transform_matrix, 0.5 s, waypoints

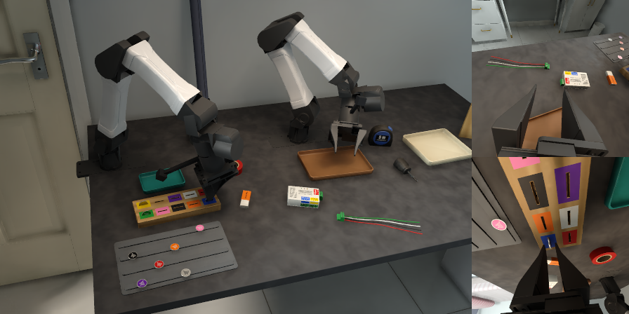R 308 -60 44, -4 29 -96, -100 -8 2, 18. L 301 330 118, 74 -39 -55, -48 -88 -3, 49. Camera 1180 -256 853, -76 23 -61, 27 96 3
right matrix: 0.071 -0.997 -0.039 0.308 -0.953 -0.080 0.292 -0.060 -0.295 0.017 -0.955 0.044; gripper: 0.018
left matrix: 0.471 -0.483 0.739 0.301 -0.286 -0.875 -0.389 0.330 0.835 -0.028 -0.550 0.118; gripper: 0.049

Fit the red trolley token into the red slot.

right matrix: 0.073 -0.997 -0.028 0.358 -0.951 -0.078 0.300 -0.105 -0.302 0.005 -0.953 0.064; gripper: 0.033
left matrix: 0.058 -0.774 0.631 0.316 -0.632 -0.517 -0.577 0.232 0.773 -0.365 -0.519 0.118; gripper: 0.013
